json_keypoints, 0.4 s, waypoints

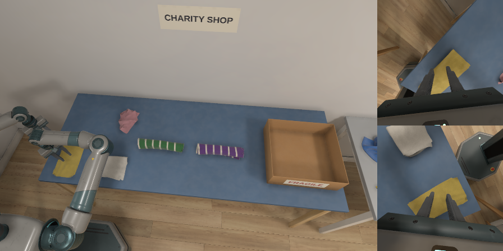R 517 25 947, 4 -7 -100, -79 61 -8, 39. L 634 169 945, -2 -17 -98, 79 -61 9, 40. Base. Camera 3 -807 2245, 53 7 -85, 10 -99 -2
{"right": {"points": [512.5, 33.8, 1066.7, 540.8, 6.7, 949.5, 494.2, 42.9, 944.8]}, "left": {"points": [636.8, 190.0, 1063.2, 657.9, 151.1, 947.7, 610.8, 187.5, 942.3]}, "base": [0.0, 0.0, 0.000]}

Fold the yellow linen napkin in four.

{"right": {"points": [542.0, 7.1, 1066.0, 576.4, 0.8, 947.0, 516.4, 20.5, 945.4]}, "left": {"points": [607.2, 172.9, 1063.3, 636.1, 145.0, 946.0, 576.4, 164.3, 943.5]}}
